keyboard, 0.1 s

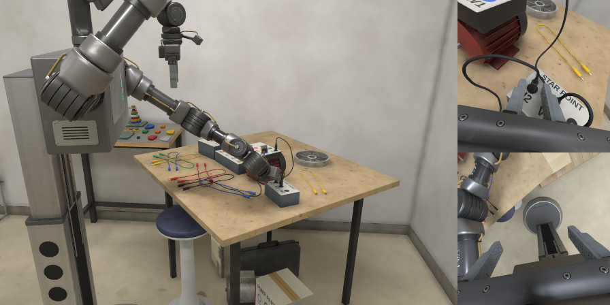R -181 185 1225, 0 100 0, 10 0 -99, 110. L 193 620 1423, 46 57 68, 83 0 -55, 26. Base. Camera 709, 0 34 94, 100 0 0

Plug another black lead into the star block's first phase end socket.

L> a1 r16 s10 e3
